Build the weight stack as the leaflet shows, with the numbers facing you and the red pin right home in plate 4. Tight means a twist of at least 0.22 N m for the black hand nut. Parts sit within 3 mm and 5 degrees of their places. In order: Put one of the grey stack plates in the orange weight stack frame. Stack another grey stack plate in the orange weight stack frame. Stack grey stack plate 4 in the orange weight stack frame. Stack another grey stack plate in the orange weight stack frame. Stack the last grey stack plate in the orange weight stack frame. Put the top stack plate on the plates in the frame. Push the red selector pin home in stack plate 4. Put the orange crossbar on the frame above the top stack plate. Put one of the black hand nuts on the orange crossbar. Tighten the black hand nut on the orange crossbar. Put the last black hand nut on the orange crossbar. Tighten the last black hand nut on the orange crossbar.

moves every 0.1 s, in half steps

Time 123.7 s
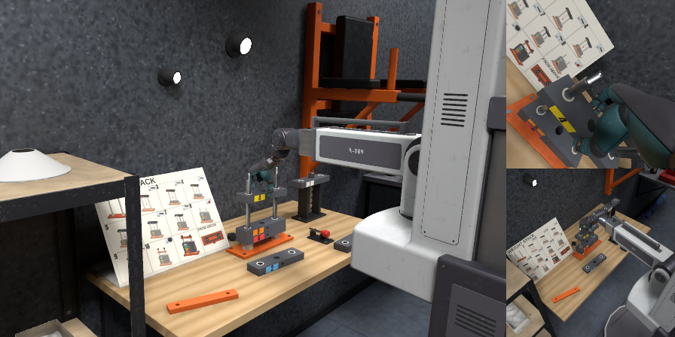C512 R512599595512598515419501558048t517511623i524576623m507572624r492529564l483531556e546547555

R502552500
R502550500
R502550500
R502544500
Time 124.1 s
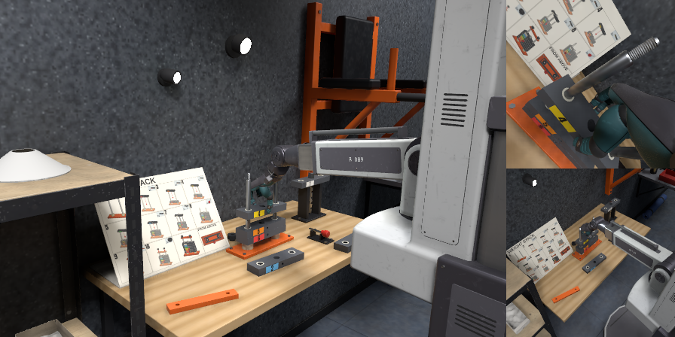C512 R512613595512598515419501558048t517511623i524576623m507572623r492529564l483531556e545558555

R502532500
R502518500
R502508500
R502502500
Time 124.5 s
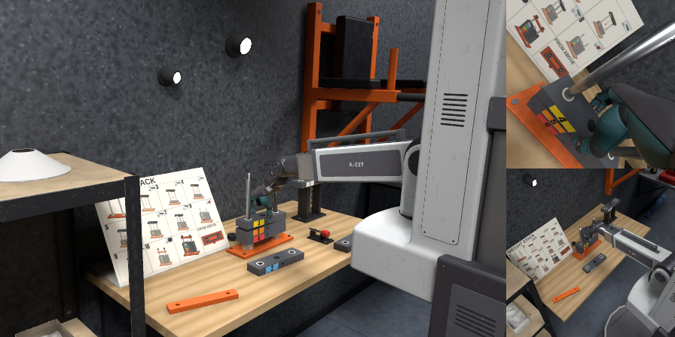C512 R512620596512598515419501558048t518511623i524576623m507572623r492529564l483531556e545564555

R500498498
R500496498
hold
R502496500
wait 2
R502504500t500517498i499490499m500490497
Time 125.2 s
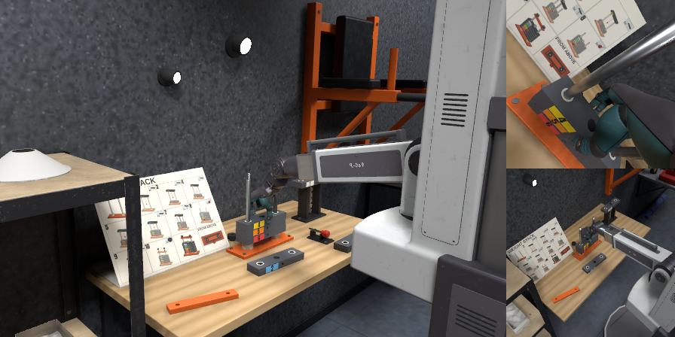C512 R512621595513598515419501558048t517511623i524576623m506572623r492529564l483531556e545565555

R502502500500500502500t501500500i500501500m500501500l499500500
R502500500t500499500l499500500
R504498500l501500500
R504498498t500499500i500499500m500500499l501500500
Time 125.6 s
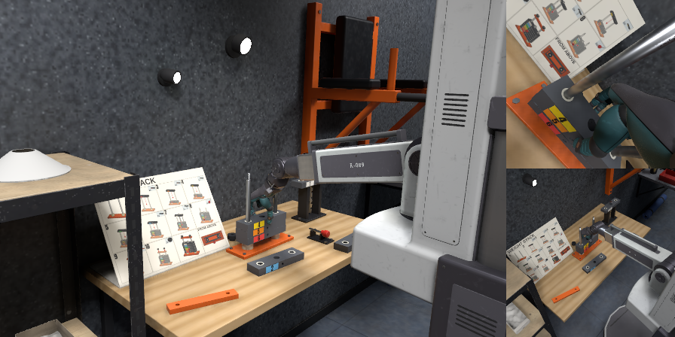C512 R513621595512598515419501558053t517510623i524579623m507575624r492529564l482531556e546565555

R506498498i500500499
Rt500495499i500503500m500503499r500500501l501500501
Rt499495499i500507500m499510499r500499505l501500505
Rt499494499i499509500m499515499r500499507l500500509
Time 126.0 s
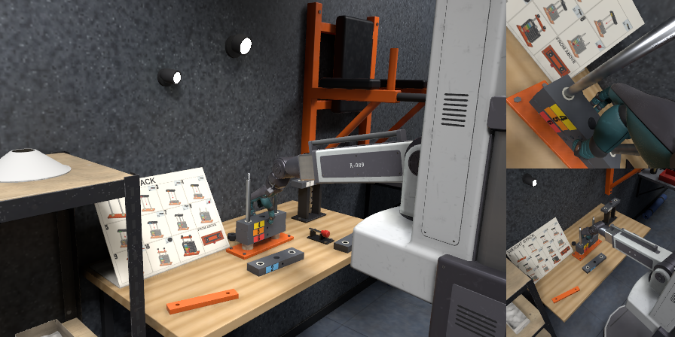C512 R513620595512598515419501558061t517506623i524584623m507580623r492529565l482531557e546565554

Rt499494499i499510499m499515499r500502510l500501510
Rt499493500i500509499m500511500l500501506
Rr500502505
R498502502t499499500r499501503l500501502
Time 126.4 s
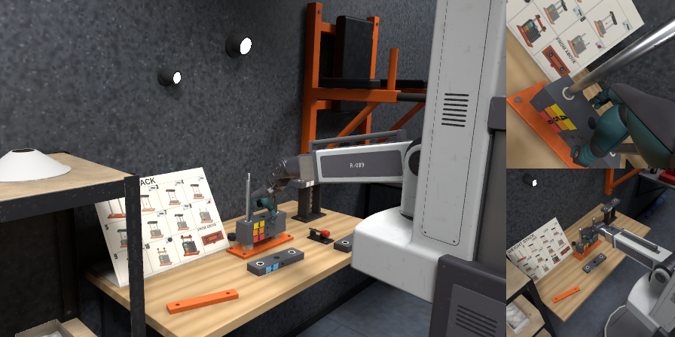C512 R513620595512598515419501558082t515498622i524595622m506596623r492531575l482532566e546565554

R498502504t500501500l500501504
Rr500500502
Rr500500501l500500503
hold
hold
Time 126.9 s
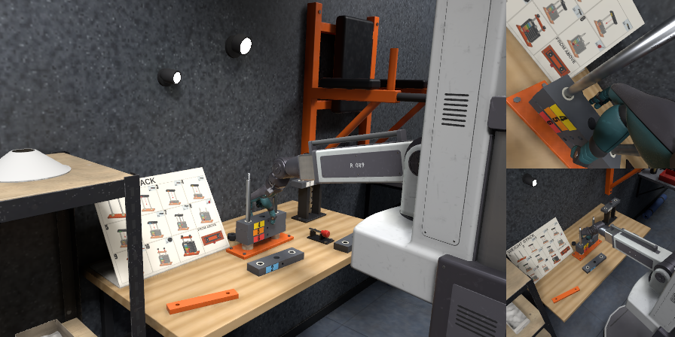C512 R513621595512598515419501558082t515499622i524596621m506597623r491531578l482532570e546565555

R500496502
R500486502
R500456502
R500424502
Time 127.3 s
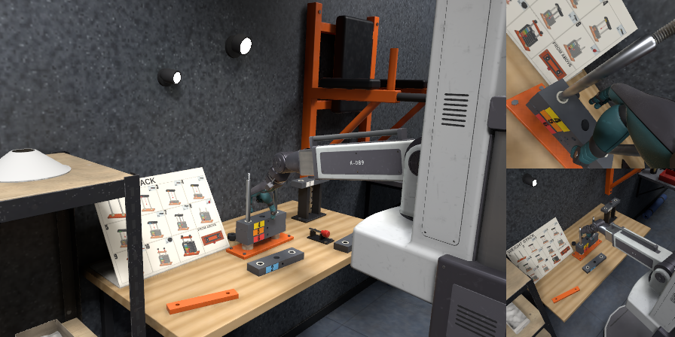C512 R513614595512598515419501558082t515499622i524596621m506597623r491531579l482532570e546561555

R502398504498504500500
R504384506498506500500
R508378508500508500500
R513378511500514500500
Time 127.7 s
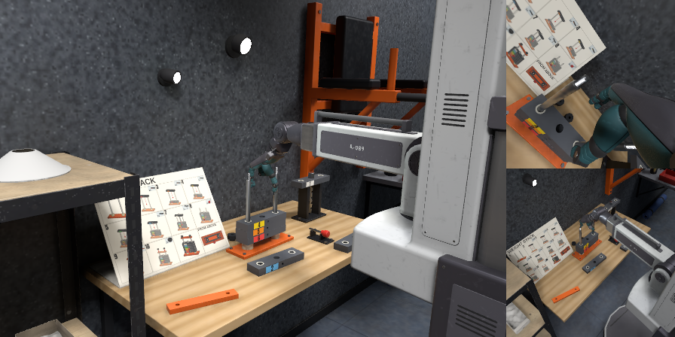C512 R514589596512598514422501562082t515499622i524596621m506597623r491531579l482532570e547542554

R523382521498522500500
R538394530498528500500m500499500
R561434545498528502500
R579482558498524502500
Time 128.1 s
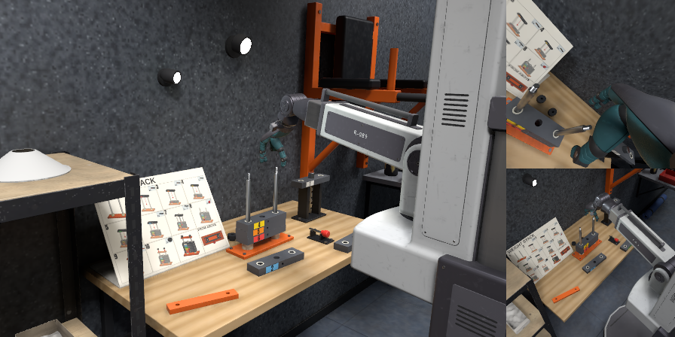C512 R525570603513599511435500576082t515499622i524596621m506596623r491531579l482532570e550525557

R592520565496504502500
R597544561496484502500
R601560553498470504500
R598566541498464504500
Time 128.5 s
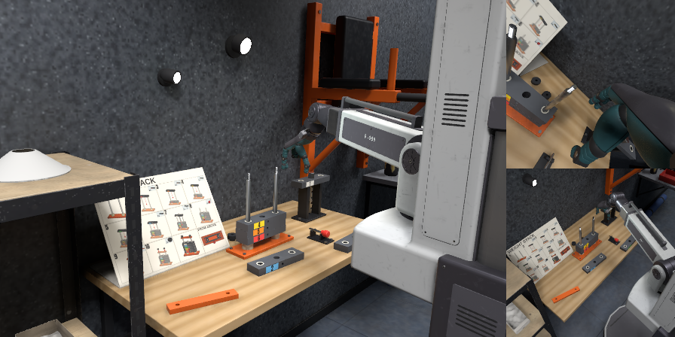C512 R546581615509599510425500566082t515499622i524596621m506596623r491531579l482532570e570531570

R598570529498464502500
R599574517498468500500
R598574501498478500500
R598576491498486500500
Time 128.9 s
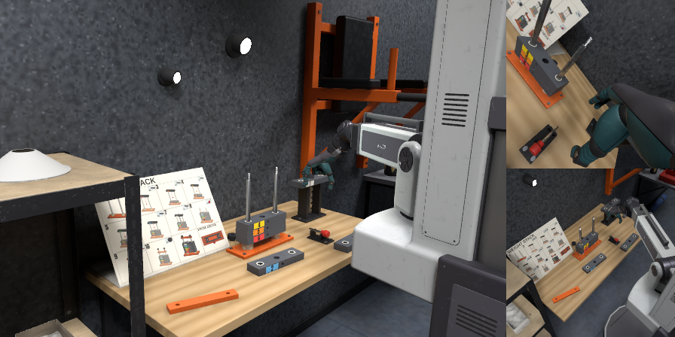C512 R567597617505599510413500550082t515499622i524596621m506596623r491531579l482532570e591544577

R591578481498494500500
R589580473498500500500
R584582467498506500500
R580584466498508500500
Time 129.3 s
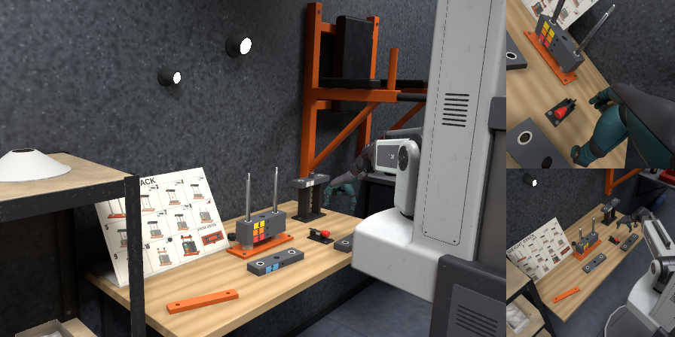C512 R587615610504600509414499551082t515499622i524596621m506596623r491531579l482532570e608558572

R570586468496510498500
R558584471498510498500
R537568482
R518548491498504498500
